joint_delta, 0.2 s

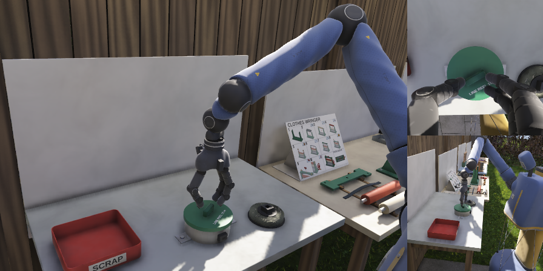R joints 142 21 -131 119 -51 33 -64, 644 -73 113, 0 0 -100, -42 -91 0, 42, tips 0 -33 177, 15 31 178, -15 31 178. Torso joints 495. Base. Camera 173 678 652, 53 -78 -35, -81 -58 6

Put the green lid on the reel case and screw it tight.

R516488476502530504253501t500501500i500500500m500500500 B500500500
